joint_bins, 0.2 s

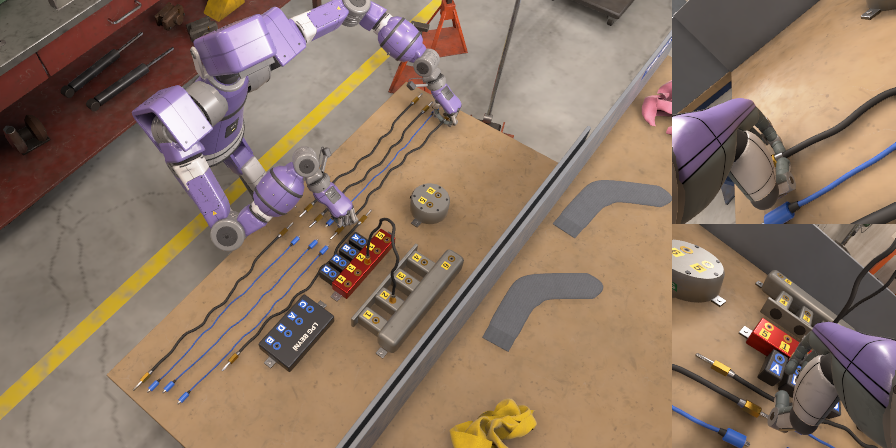R joints 64 15 -52 119 11 -109 57, 465 -5 85, 0 1 -100, 100 -2 0, 13, tips 17 27 106, 17 67 108, 6 43 74, -10 40 66. L joints 70 86 -73 79 104 -26 -17, 456 548 0, -1 -1 -100, -100 1 1, 0, tips 18 -37 105, 19 -56 107, 7 -44 63, -10 -42 56. Torso joints 444. Base. Camera 1137 -784 1639, -36 41 -84, 77 63 -3

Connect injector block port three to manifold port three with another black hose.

128 129 128 127 129 130 126 36 128 128 128 128 128 128 128 128 128 128 128 128 129 128 129 127 127 126 129 0 128 128 128 128 128 128 128 128 128 128 128 128 128 128 128 128
